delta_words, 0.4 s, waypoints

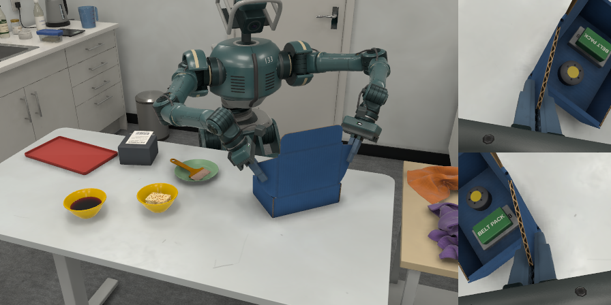R 86 668 1133, 57 82 -5, -9 0 -100, 2. L 356 665 1234, -41 81 -41, -72 0 70, 2. Base. Camera 811, -1 46 89, 100 2 0

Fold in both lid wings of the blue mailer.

R right 1 up 1 away 18 cw 16 close 2 L left 12 up 1 away 13 ccw 17 close 2 B500500500
